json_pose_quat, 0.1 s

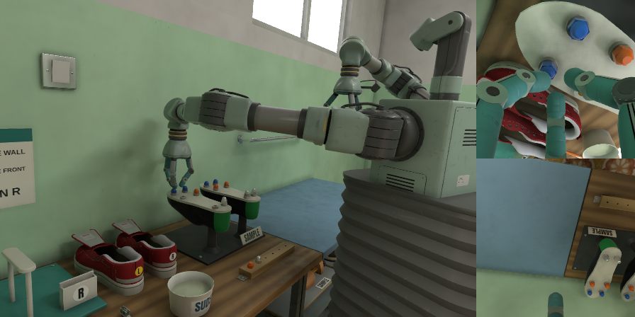R 379 -59 444, 0 0 -100, 0 100 0, 142, tips 0 -82 147, 71 41 147, -71 41 147. L 596 467 202, 0 0 -100, -8 -100 0, 15, tips 0 18 146, 11 -8 147, -14 -8 147. Base. Camera -408 834 483, 84 -51 -17, -50 -86 6
{"right": {"position": [0.379, -0.059, 0.444], "rotation": [0.001, 0.000, -1.000, 0.001], "gripper": 0.142, "thumb": [0.000, -0.082, 0.147], "index": [0.071, 0.041, 0.147], "middle": [-0.071, 0.041, 0.147]}, "left": {"position": [0.596, 0.467, 0.202], "rotation": [0.002, -0.999, 0.042, -0.001], "gripper": 0.015, "thumb": [0.000, 0.018, 0.146], "index": [0.011, -0.008, 0.147], "middle": [-0.014, -0.008, 0.147]}, "base": [0.000, 0.000, 0.000]}

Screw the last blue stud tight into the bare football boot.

{"right": {"position": [0.378, -0.059, 0.444], "rotation": [0.001, 0.000, -1.000, 0.000]}, "left": {"position": [0.552, 0.443, 0.212], "rotation": [0.002, -0.984, -0.176, 0.000], "gripper": 0.025, "thumb": [0.000, 0.021, 0.146], "index": [0.018, -0.011, 0.147], "middle": [-0.018, -0.010, 0.147]}}
